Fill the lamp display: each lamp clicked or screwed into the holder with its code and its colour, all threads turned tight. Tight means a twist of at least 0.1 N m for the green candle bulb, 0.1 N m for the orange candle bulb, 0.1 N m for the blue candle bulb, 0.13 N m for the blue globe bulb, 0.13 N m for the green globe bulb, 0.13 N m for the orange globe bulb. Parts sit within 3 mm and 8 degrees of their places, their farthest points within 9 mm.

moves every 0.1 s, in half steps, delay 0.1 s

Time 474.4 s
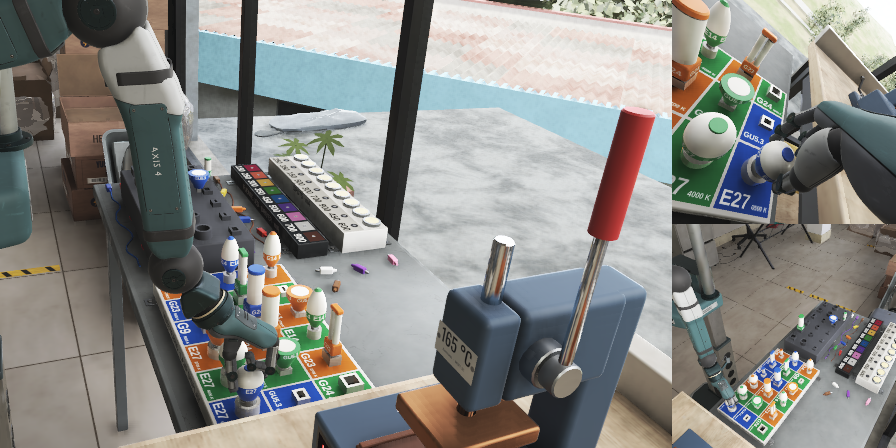C525 R484671466500600500599500514022t501520625i529570625m506544570e437533456

Rt515514497i490487496
Rt515515497i491486496
Rt513517496i493485496
Rt511518497
Rt504500499i498501500
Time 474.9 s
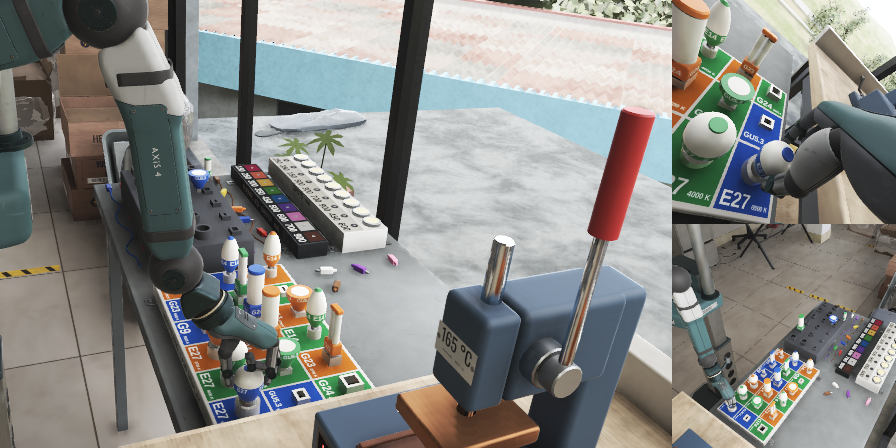C525 R484671466500600500599500514027t515516625i514573625m506544570e437533456

Rt502497499i499504500
Rt501496500i499505500
Rt496497500i504503500
Rt487500500i512500500
Rt481505500i519495500
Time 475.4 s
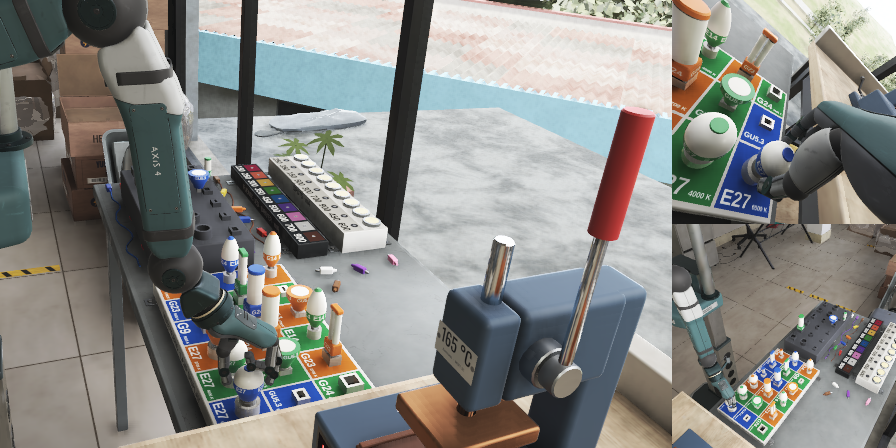C525 R484671466500600500599500514034t511512624i519578625m506544570e437532456

Rt482508500i518492500
Rt491510500i509491499
Rt502514500i499488498
Rt509517500i492485497
Rt513512500i492487497
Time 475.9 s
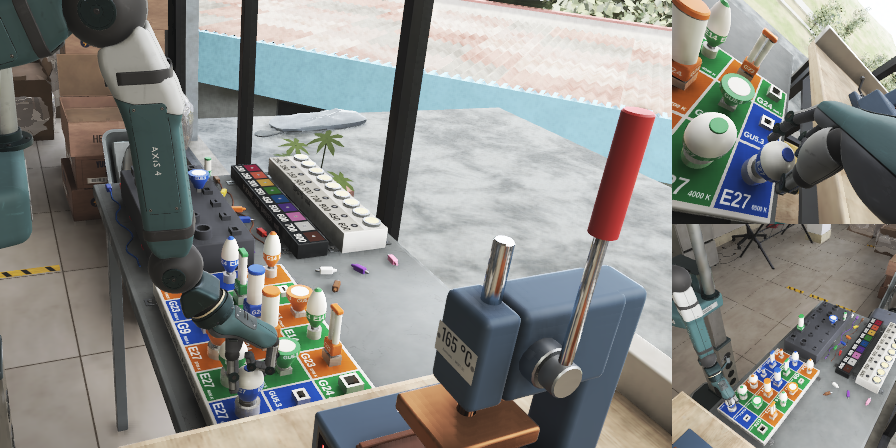C525 R484671466499600500599500514016t497524625i534567624m506544570e437532456

hold
Rt513510500i492488497
Rt513511499i491488497
Rt514512498i490488496
Rt514513497i490488496
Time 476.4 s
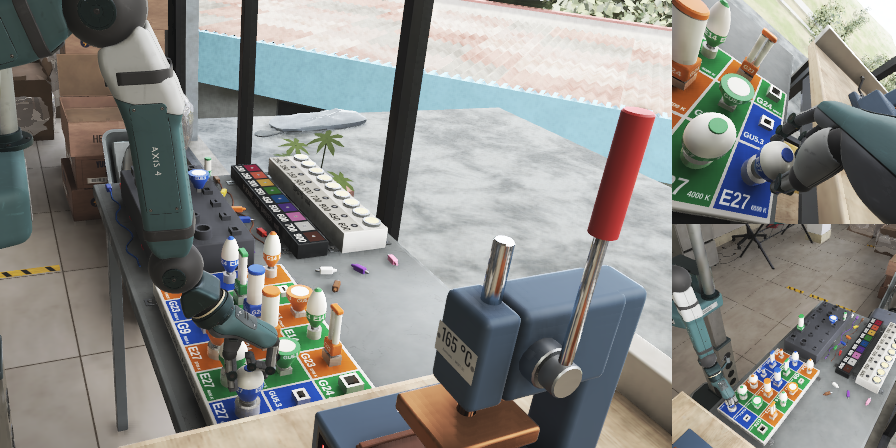C525 R484671466500600500599500514023t503519625i527570625m506544570e437532456

Rt514515497i491487496
R497500499t513516496i493486496
Rt511517497i496485497
Rt505500499i497501500
Rt503497499i499503500
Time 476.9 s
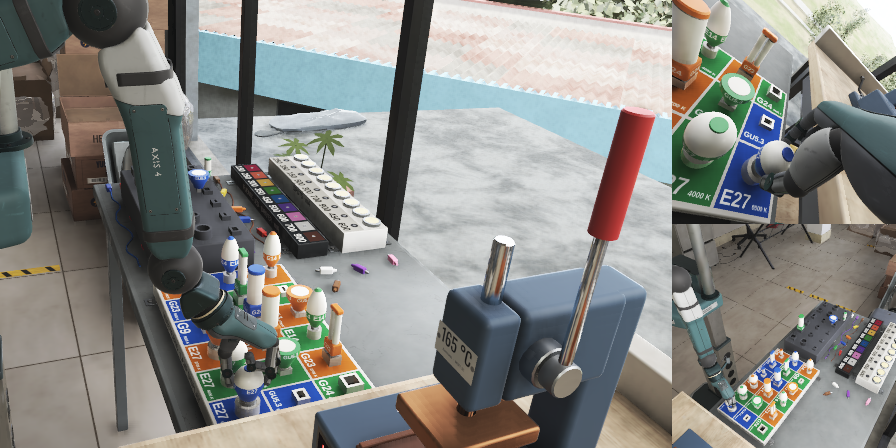C525 R484671466500600500599500514027t516517625i514574625m506544570e437533456

Rt502495499i499505500
R500500500t498496500i501503500
Rt490498500i509501500
Rt482503500i517497500
Rt480508500i519493500
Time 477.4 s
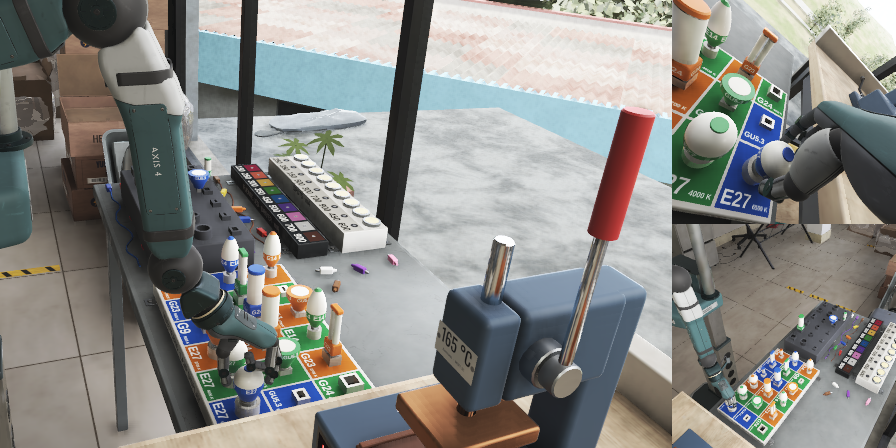C525 R484671466499600500599500514033t507513624i524577625m506544570e437533456

Rt486509500i512492500
Rt497512500i502489499
Rt507516500i494486497
Rt511517499i492484496
Rt513511500i492487497
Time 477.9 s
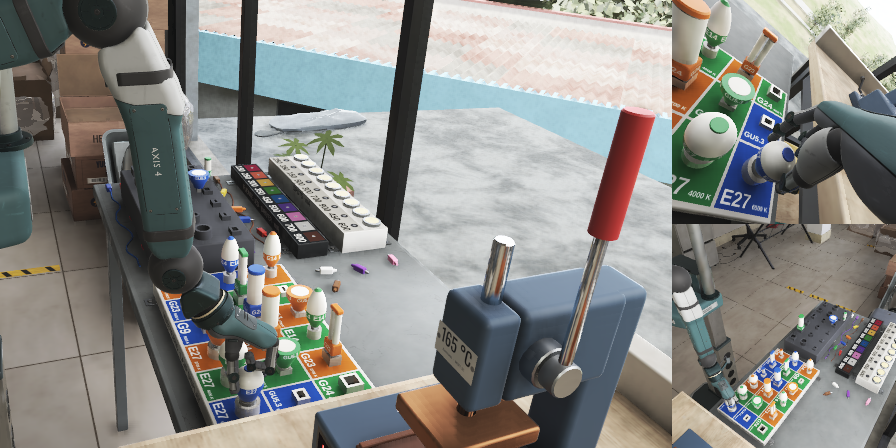C525 R484671466499600500599500514017t496524624i534568625m506544570e437533456

Rt514510500i492487497
Rt514510499i491487496
Rt514511499i490487496
Rt515513498i490487496
Rt515514497i491487496
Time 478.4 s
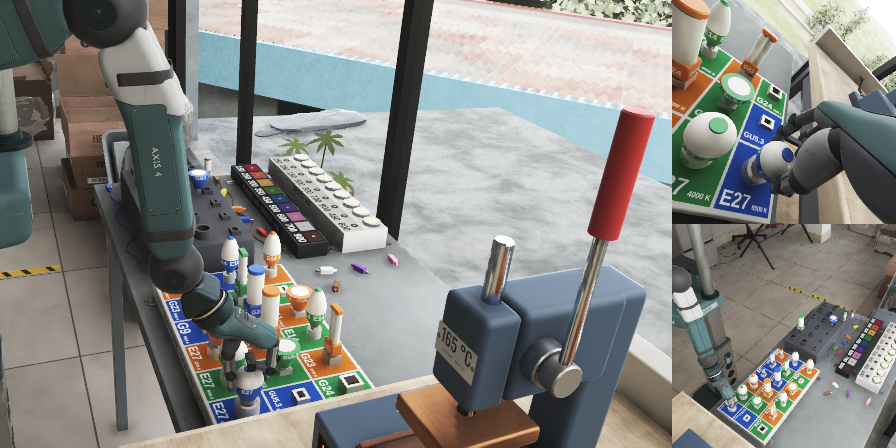C525 R484671466500600500599500514024t505518625i525571626m506544570e437533456

Rt514516497i492486496
Rt512517496i494485496
Rt510517496
Rt503499499i498501500
Rt501496499i499505500
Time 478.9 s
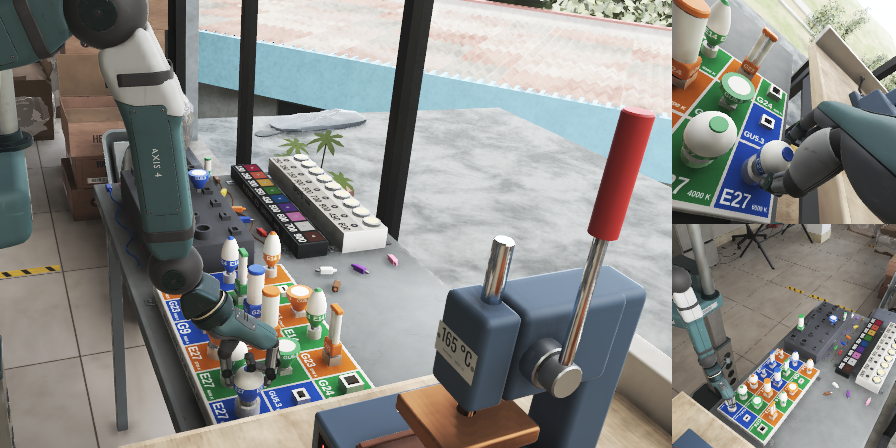C525 R484672466500600500599500514028t517516625i514574625m506544570e437533456

Rt500496500
Rt494497500i506503500
Rt485501500i514499500
Rt480506500i519494500
Rt483508500i516492500
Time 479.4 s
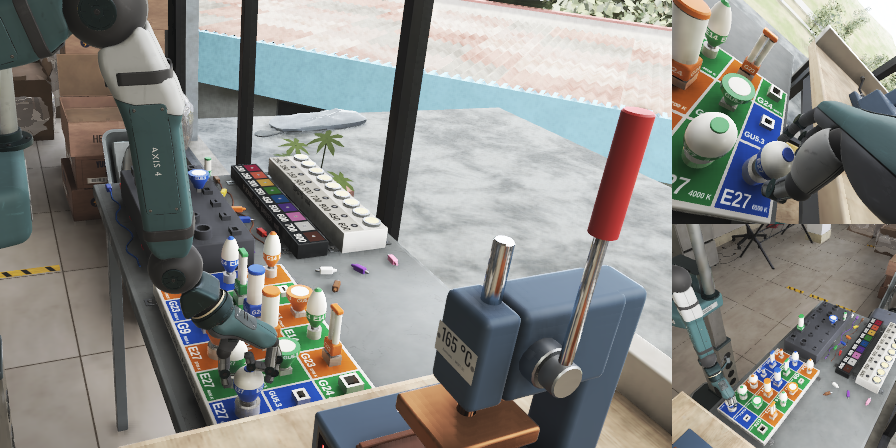C525 R484671466500600500599500514032t506513624i524577625m506544570e437533456

Rt493510500i506491499
Rt504514500i497487498
Rt510517500i492484497
Rt513511500
Ri493488497
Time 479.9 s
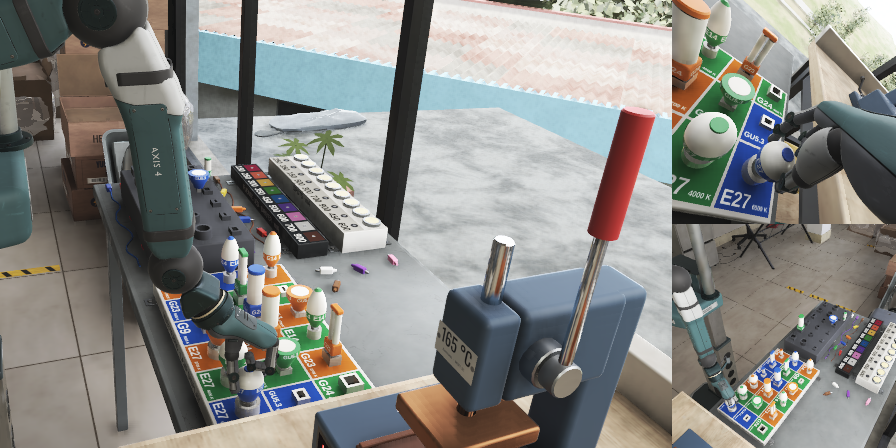C525 R484671466500600500599500514017t497524625i533567625m506544570e437533456

Rt513510499i492488496
Rt514511499i491488496
Rt515512498i490488496
Rt515513497i490488496
Rt515515497i491487496
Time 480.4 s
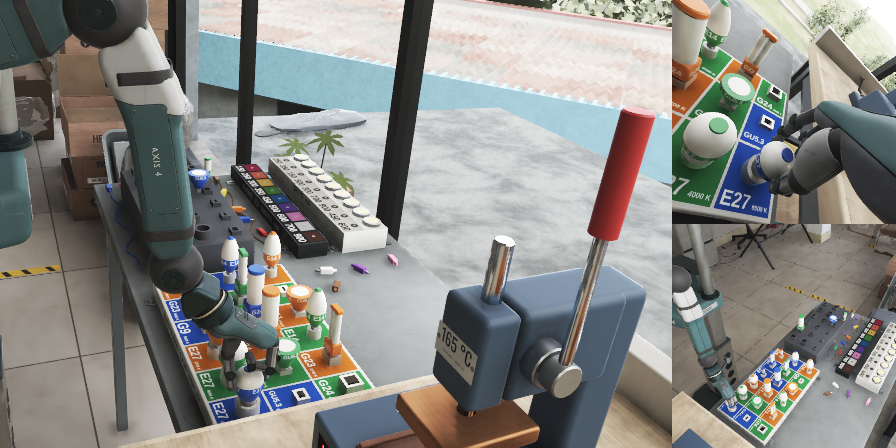C525 R484671466500600500599500514025t506518625i524571625m506544570e437533456

Rt513516496i492485496
R499500498t511517497
Rt505500499i497501500
Rt502497499i499504500
Rt501496500i500505500
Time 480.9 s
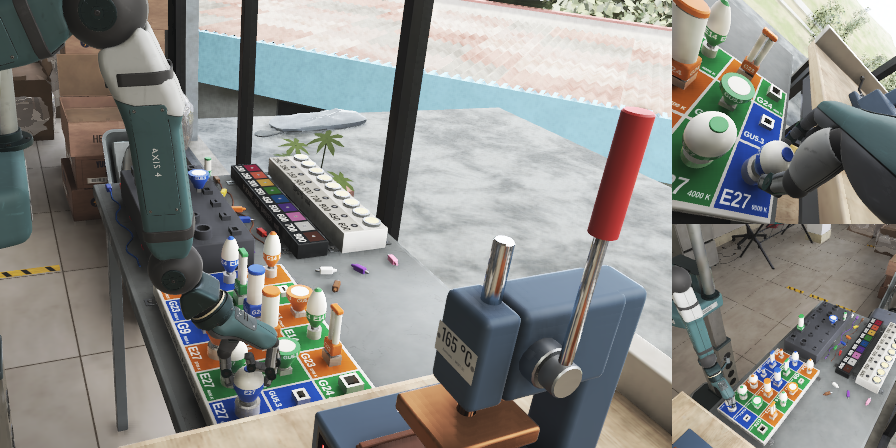C525 R484672466500600500599500514030t517515624i514575625m506544570e437533456

R500500500t496497500i502503500
Rt488499500i510500500
Rt481504500i517496500
Rt481508500i519493500
Rt489509500i511492500
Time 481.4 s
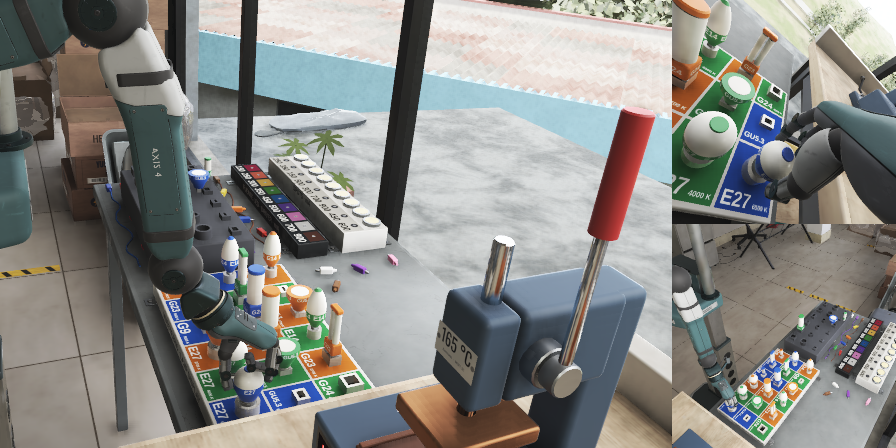C525 R484672466499600500599500514029t499515625i531574625m506544570e437533456

Rt500513500i501489499
Rt508516500i493485497
Rt510516499i492484496
Rt512511500i492487497
Rt513510500
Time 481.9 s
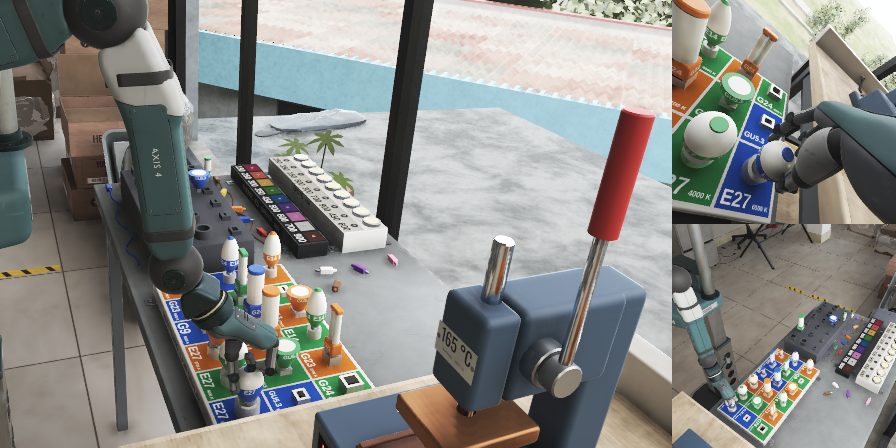C525 R484672466500600500599500514017t497524625i533567625m506544570e437533456

Rt514510499i491488496
Rt514511498i490488496
Rt515512498i490488496
Rt515514497i491487496
Rt514516497i493486496
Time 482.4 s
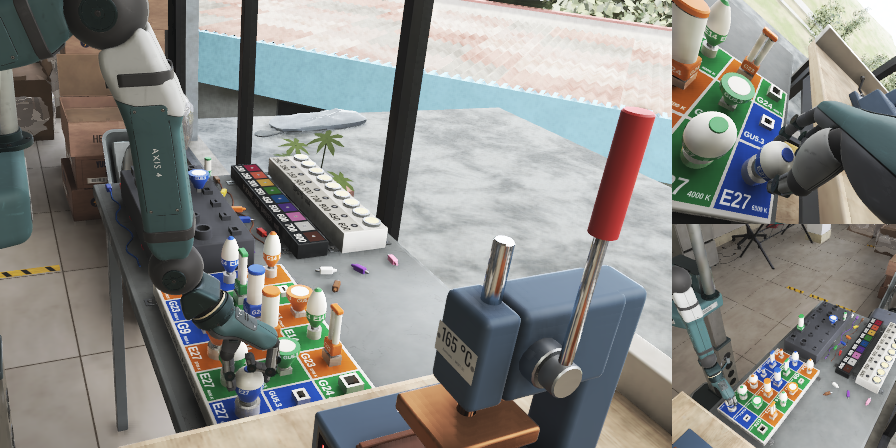C525 R484672466500600500599500514025t509518625i522572625m506544570e437533456

Rt512517496i495485496
hold
R498498501t503498499i497503500
Rt501495499i498505500
Rt499495500i500505500
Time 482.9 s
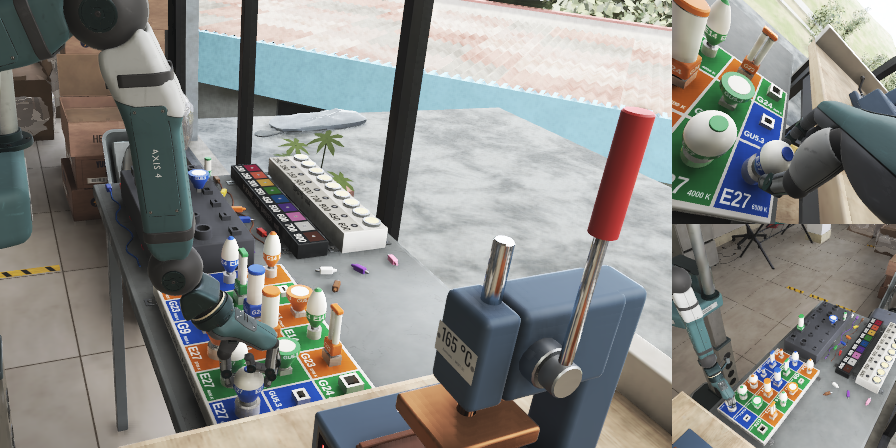C525 R484672466500600500599500514030t517515624i514576625m506544570e437533456

Rt492498500i507502500
Rt484502500i515498500
Rt480507500i519494500
Rt485508500i514492500
Rt495511500i505490499
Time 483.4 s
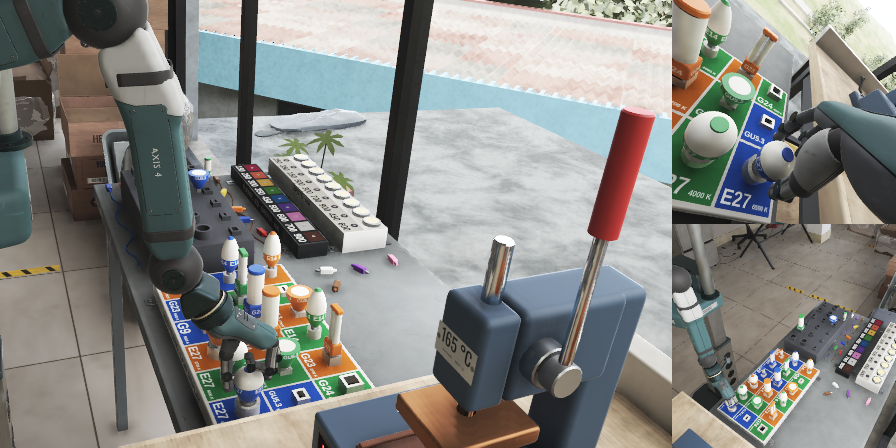C525 R484672466499600500599500514026t496517625i534572625m506544570e437533456

Rt506515500i496486498
Rt510517500i492484497
Rt513511500i493487497
Ri492488497
Rt514510499i491488496
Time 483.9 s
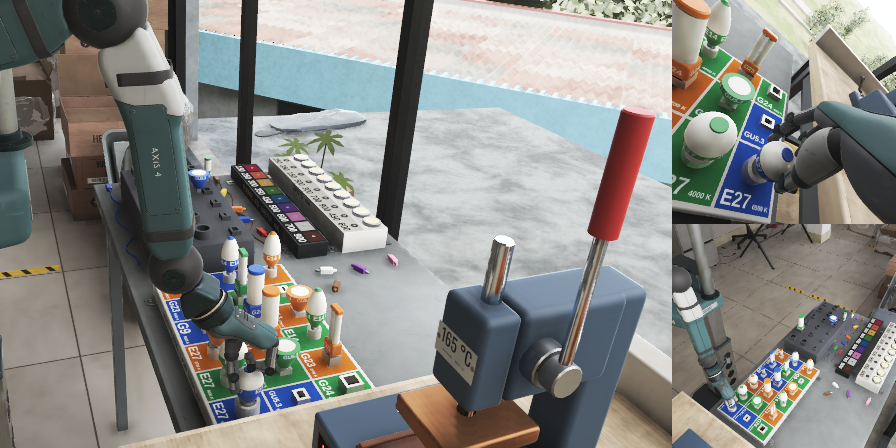C525 R484672466500600500599500514018t498523625i533567625m506544570e437533456

Rt514511499i490488496
Rt515512498i491488496
Rt515514497i491487496
Rt515515497i492486496
Rt513517497i493485496
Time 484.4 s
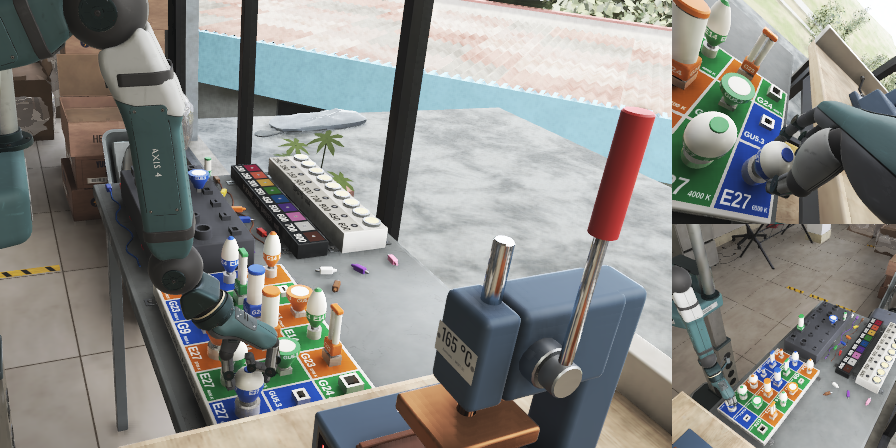C525 R484672466500600500599500514027t510517625i520573625m506544570e437533456

Rt511518496
Rt505500499i497501500
Rt502497499i498504500
Rt501496500i499504500
R500500500t496497500i504503500
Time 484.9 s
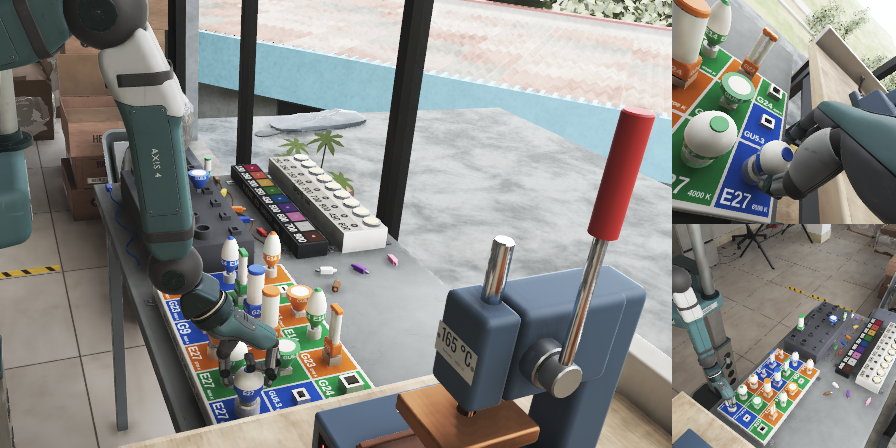C525 R484672466500600500599500514032t517514624i513577625m506544570e437533456

Rt487500500i512500500
Rt480505500i518495500
Rt481508500i517492500
Rt491510500i509491499
Rt502513500i499488498
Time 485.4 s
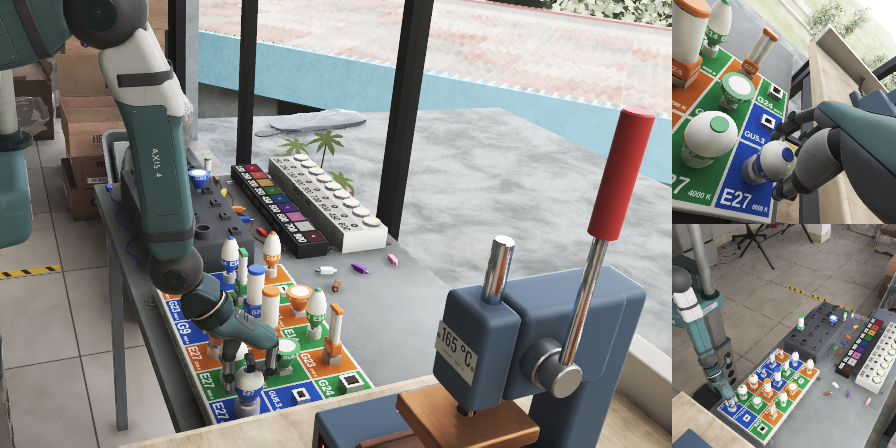C525 R484672466499600500599500514023t494519624i535570625m506544570e437533456

Rt510517500i493485497
Rt513512500i492487497
hold
Rt513510500i492488497
Rt513511499i491488497
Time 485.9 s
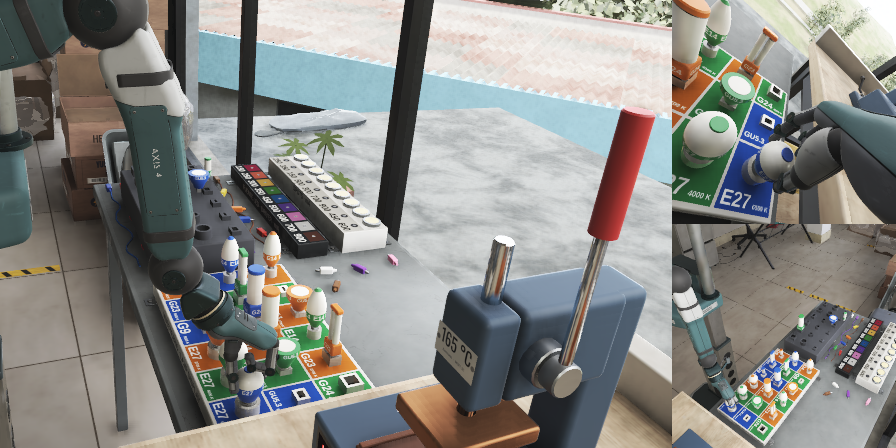C525 R484672466500600500599500514019t500522625i531568625m506544570e437533456

Rt514512498i490488496
Rt515513497i491488496
Rt514514497i492487496
Rt513516496i493486496
Rt511517496
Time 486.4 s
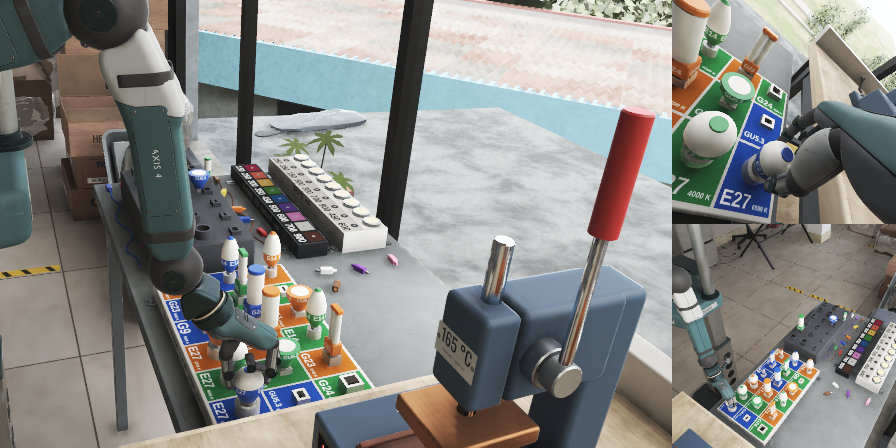C525 R484672466500600500599500514026t512517625i518573625m506544570e437533456

Rt505500499i496501500
Rt503497500i498503501
Rt502495500i499505500
Rt498496500i501504500
Rt490499500i509501500
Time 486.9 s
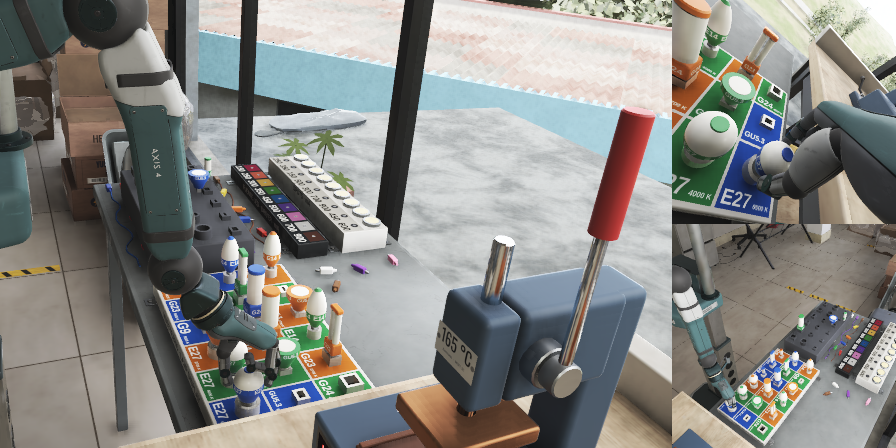C525 R484672466500600500599500514033t517513625i514578625m506544570e437533456

Rt482503500i516497500
Rt480507500i519493500
Rt487509500i513492500
Rt498512500i503489499
Rt507516500i494485497
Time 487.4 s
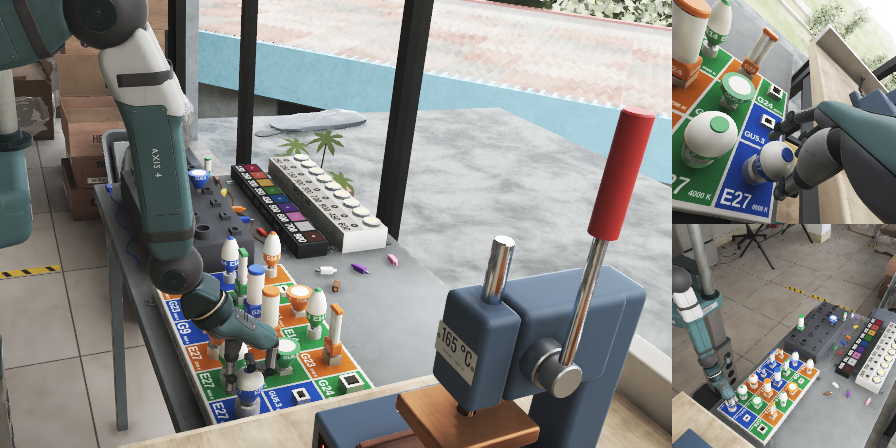C525 R484672466500600500599500514020t495521625i535569625m506544570e437533456

Rt510517499i491484496
Rt513511500i492487496
Rt513510500
Rt514511499i491488496
Rt515512498i490488496
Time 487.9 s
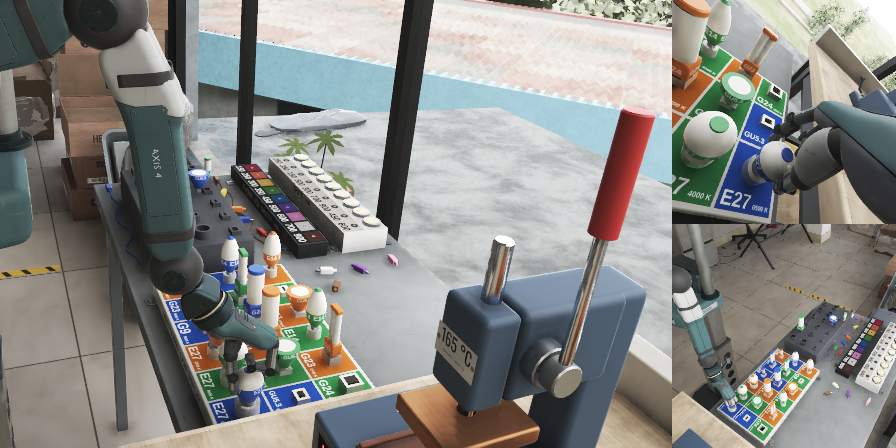C525 R484672466500600500599500514020t499521625i531568625m506544570e437533456

Rt516513498i490488496
Rt515514497i490487496
Rt515515497i492486496
Rt513517496i494485496
Rt511518497i497484497
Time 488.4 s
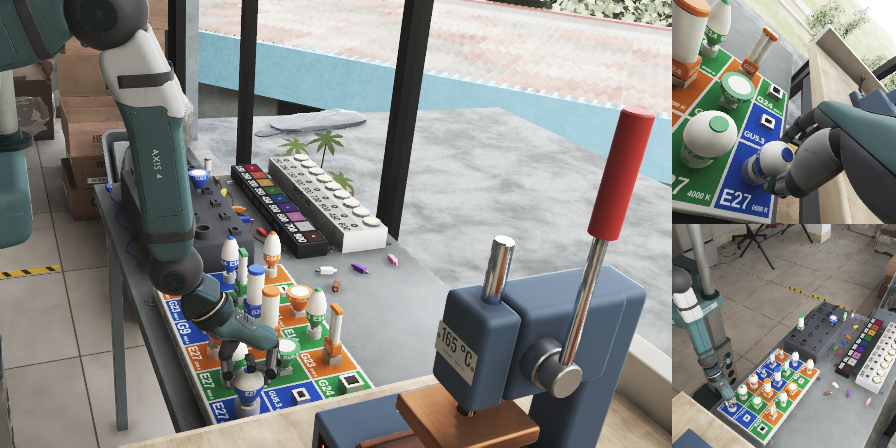C525 R484672466500600500599500514027t512517625i517573625m506544570e437533456

Rt505499500i497502500
R497498499500500500500t504496500i499505500
Rt502496500
Rt495497500i505502500
Rt486501500i514499500
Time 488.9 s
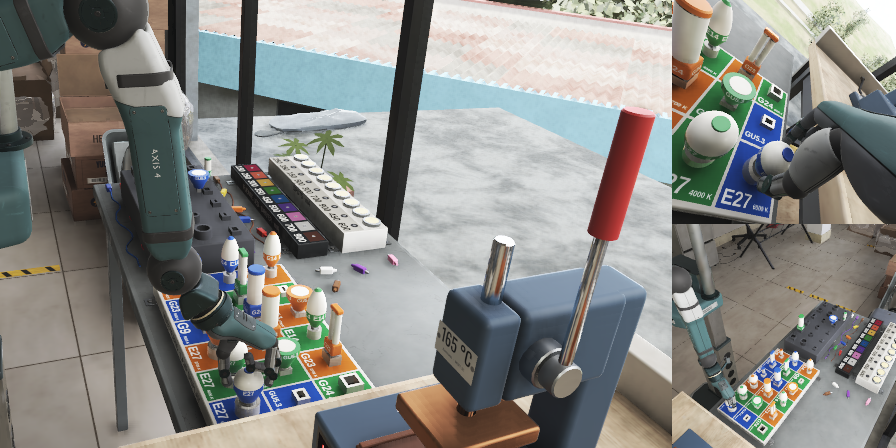C525 R484672467500600500599500514033t516513625i514578625m506544570e437533456

R502500499t480506500i519494500
Rt483508499i517493500
Rt493510499i506491499
Rt504514500i497487498
Rt510517500i492484497
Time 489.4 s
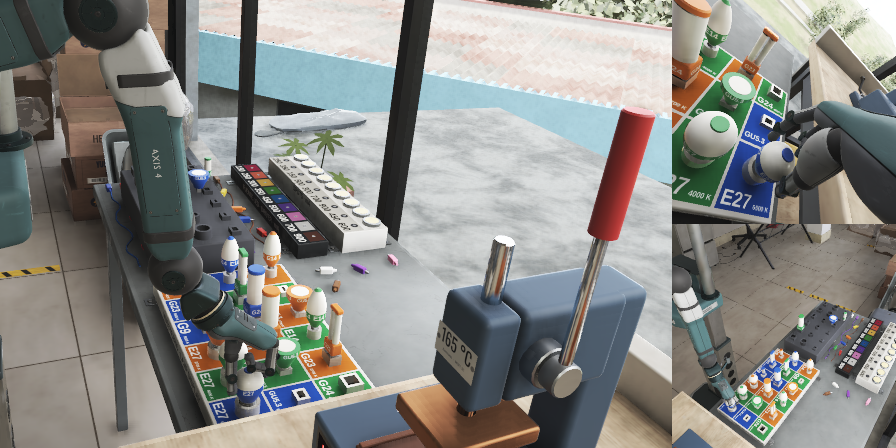C525 R484672466500600500599500514018t496523625i534567625m506544570e437533456

Rt513511500i493487497
Ri493488497
Rt513510500i491488497
Rt515510499i491489496
Rt516511498i490489496
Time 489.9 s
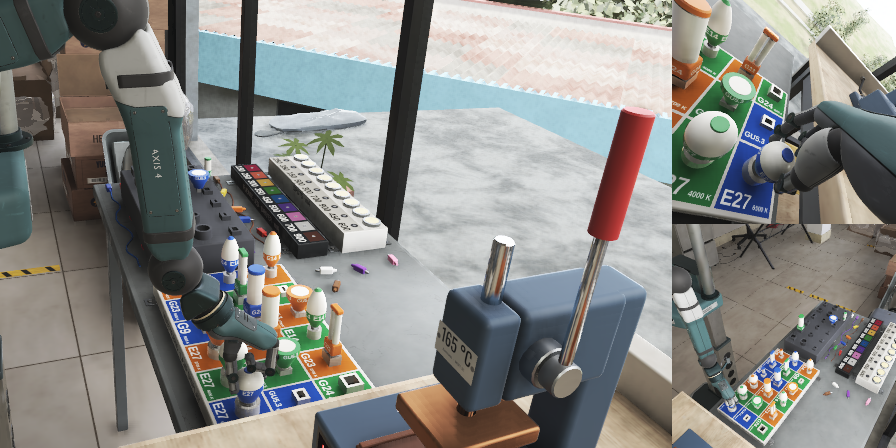C525 R484672467500600500599500514019t498522625i531568625m506544570e437533456

Rt517512498i490488496
Rt518513498i490488497
Rt518515498i492487497
Rt519515498
Rt517514498i497487497
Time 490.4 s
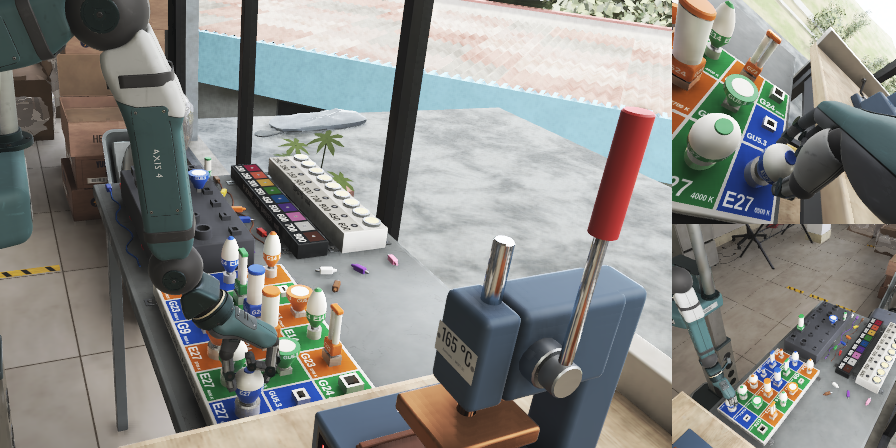C525 R484672468500600500599500516024t499519623i519571625m506544570e437533457

Rt518507500i497495499
Rt519497502i496505500
Rt518494502i495508500
hold
Rt502497500i499503500
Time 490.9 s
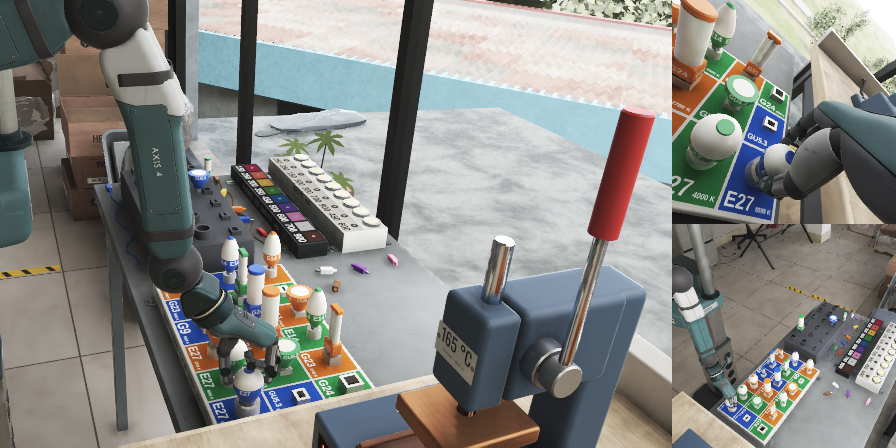C525 R484672467500600500599500515033t517513625i514578625m506544570e437533456

Rt499499500i501501500
R499500498t498500500i502500500
Rt500501500i500501500
Rt499502500i500502500m500500504
Rm500500505
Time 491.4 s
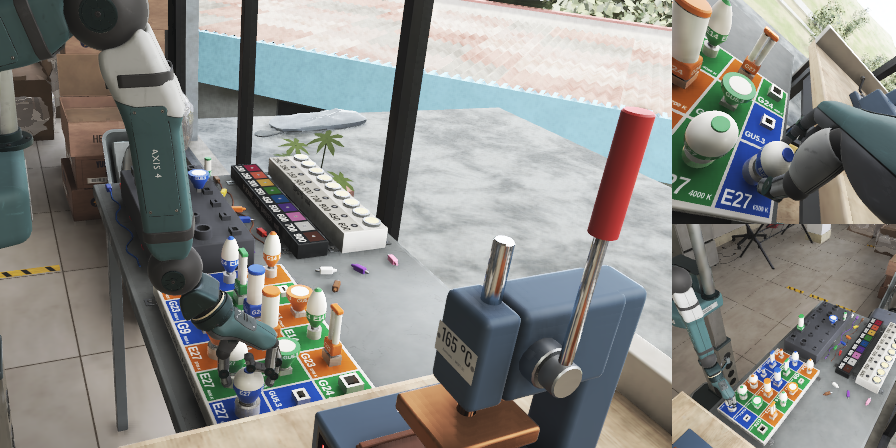C525 R484672466500600500599500514034t516513625i514579625m506544571e437533456

R500498500t500498500i501503500
R500478500t500498500
R500452500
R497424499i500501500
R497400502
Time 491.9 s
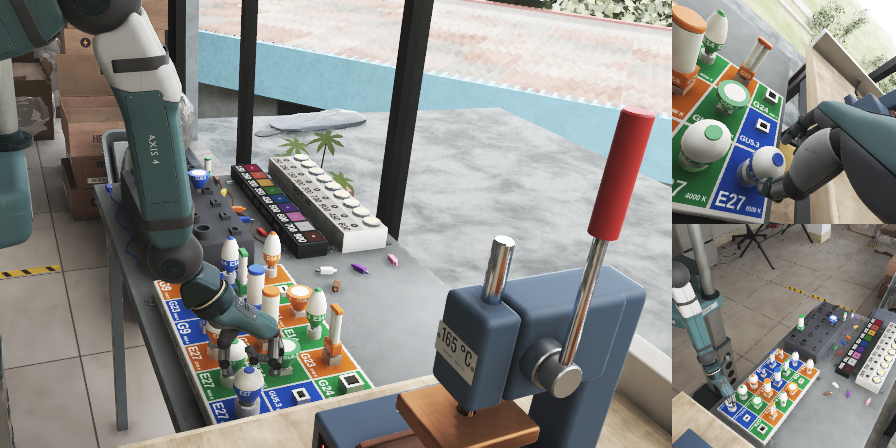C525 R484663466500600500599500514037t515511625i515582625m506544575e433525455

R492392507500498500500
R488396511500496500500
R479420516500494500500
R475450521500494500500
R482478517
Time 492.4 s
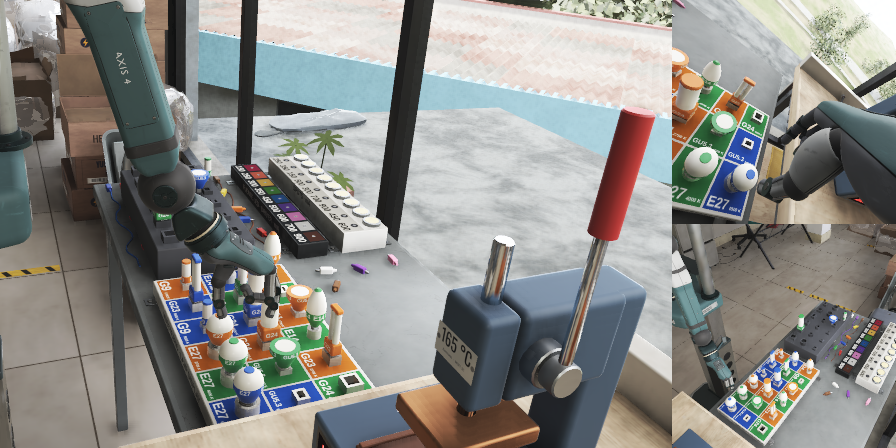C525 R480639470501600500598499518037t515511625i515582625m506544575e419505455

hold
hold
hold
hold
B497500500
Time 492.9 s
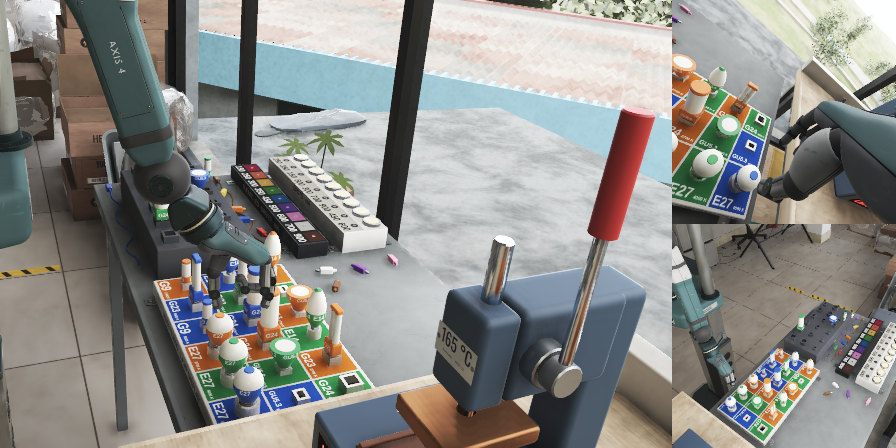C525 R479639471500600500598500518037t515511625i515582625m506544575e418505455

B491500500
B483500500
B476500499
B469500499
B462500499
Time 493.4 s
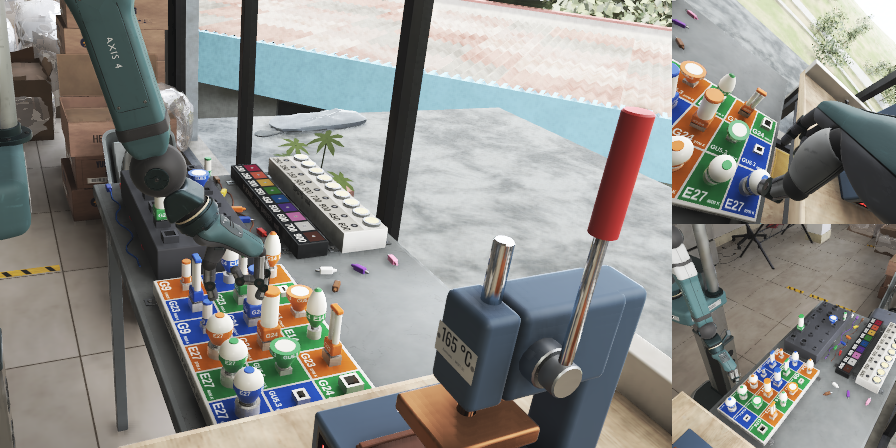C525 R475639480500600500598500518037t515511625i515582625m506544575e414505465

B456500499
B450500499
B444500499
B439500499
B436500498
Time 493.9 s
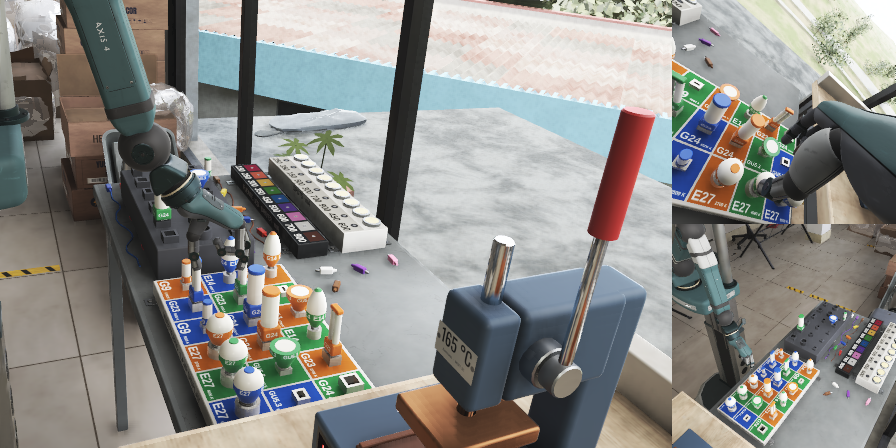C525 R463639504500600500598500518037t515511625i515582625m506544575e402505490

B433500498
B431500498
B428500499
B428500499
B427500499
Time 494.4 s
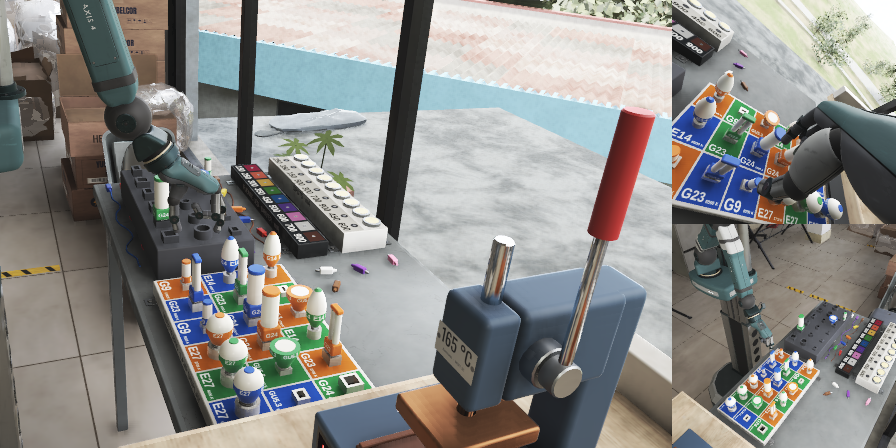C525 R448639538500600500599500517037t515511625i515582625m506544575e387505524

B429500498
B430500498
B433500498
B435500499
B440500499
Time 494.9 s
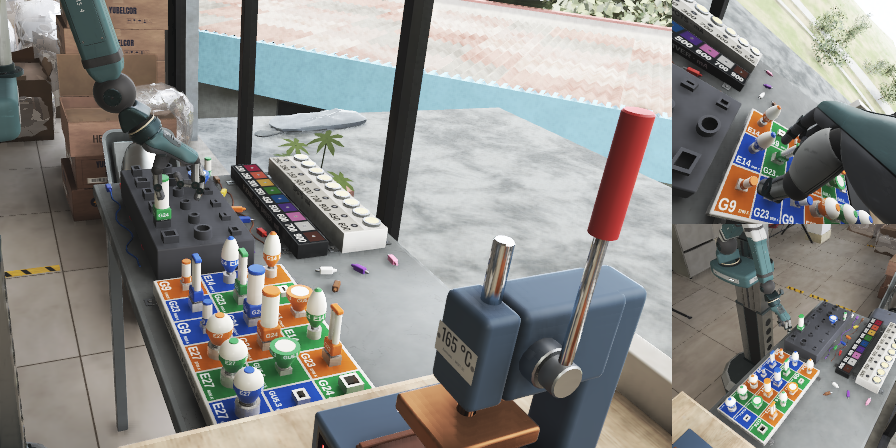C525 R432639572500600500599500517037t515511625i515582625m506544575e371505557

B444500499
B449500499
B455500499
B461500499
B468500499
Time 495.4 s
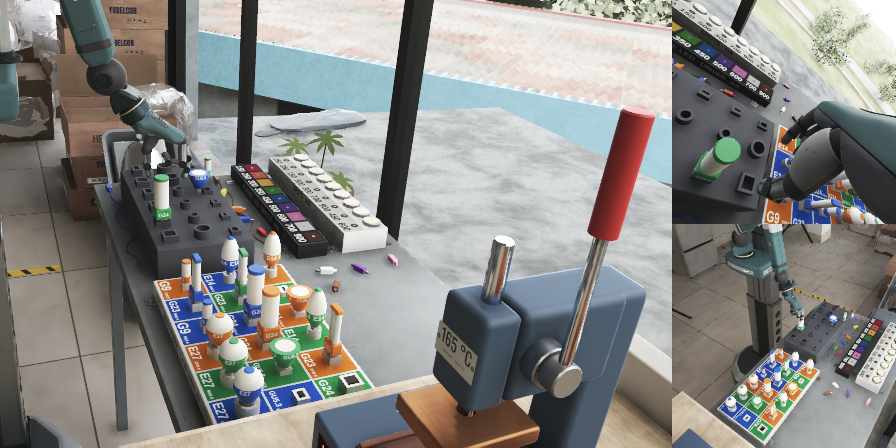C525 R422639596500600500599500516037t515511625i515582625m506544575e361505581

B475500499
B483500500
B490500500
hold
hold
